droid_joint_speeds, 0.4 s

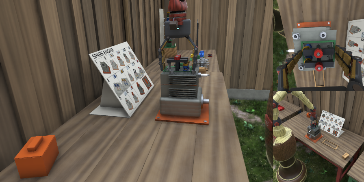R joints 23 9 38 99 0 34 69, 487 -190 189, 0 0 -100, 100 -1 0, 108. Torso joints 271. Base. Camera 390 629 381, 31 -89 -33, -95 -30 -7

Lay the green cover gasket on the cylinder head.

[0.00, 0.00, 0.00, 0.00, 0.00, 0.01, 0.00, 0.10, 0.000, 0.000, 0.000, 0.000]
